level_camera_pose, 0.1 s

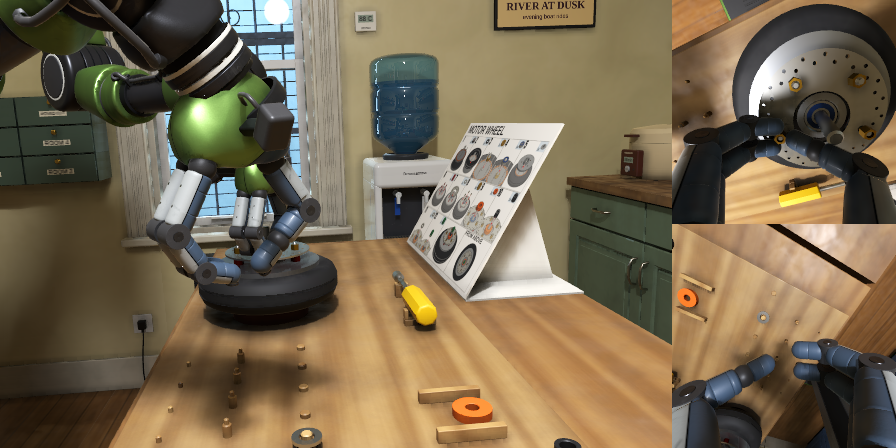R -76 115 413, 0 100 0, -81 0 -59, 16, tips 0 -17 130, 12 16 131, -12 16 131. L -102 177 744, 0 100 0, 37 0 93, 2, tips 0 10 130, 12 -9 131, -12 -9 131. Base. Camera 284, -1 18 98, 100 4 0
R481529353500600500419500441016t500500500i500500500m500500500 L475544436500600500537500593002t500500500i500500500m500500500 B500500500

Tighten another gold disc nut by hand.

Rt500501500 L475545436500600500537500593000t500498500i500502500m500502500
